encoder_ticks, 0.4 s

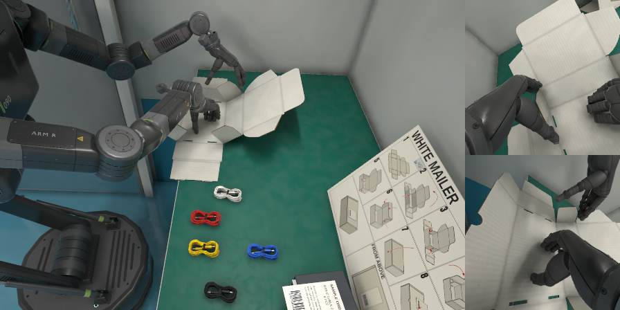R joints 70 -3 -84 60 63 -48 6, 520 170 817, 0 0 -100, 53 85 0, 63, tips 15 8 125, 21 87 125, 4 85 125, -12 89 122, -28 91 109. L joints 48 21 -4 71 35 -85 -3, 615 297 890, -10 -20 -97, -99 12 7, 96, tips 14 19 121, 21 -105 124, 4 -106 125, -13 -107 122, -28 -104 102. Torso joints 291. Base. Camera 487 -681 1533, 12 69 -71, 99 -13 4
2842,2013,1095,2729,2768,1500,2118,63,15,8,125,21,87,125,4,85,125,-12,89,122,-28,91,109,2589,2284,2007,2857,2443,1081,2008,96,14,19,121,21,-105,124,4,-106,125,-13,-107,122,-28,-104,102,291,0,0,2048

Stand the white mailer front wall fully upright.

2834,2006,1087,2711,2770,1496,2110,66,15,7,125,21,88,126,4,87,125,-12,89,122,-28,91,109,2540,2309,2025,2957,2461,1021,2032,96,14,19,121,21,-106,125,4,-106,125,-12,-107,122,-28,-104,103,291,0,0,2048
